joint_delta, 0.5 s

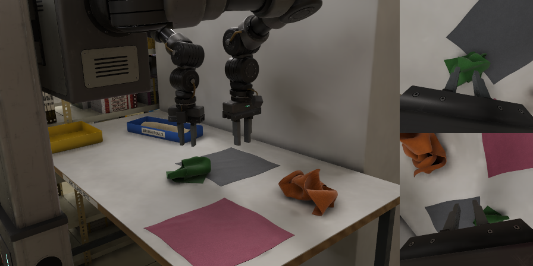R joints 93 9 -118 98 -62 -1 90, 480 -85 152, 0 0 -100, -100 2 0, 30. L joints 86 15 -118 108 -63 -13 32, 429 122 108, 0 0 -100, 52 -85 0, 30. Torso joints 858. Base. Camera -288 -893 514, 58 76 -29, 79 -61 -4

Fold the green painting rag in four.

R471454497515511462558500 L489541507545496478713497 B500500500
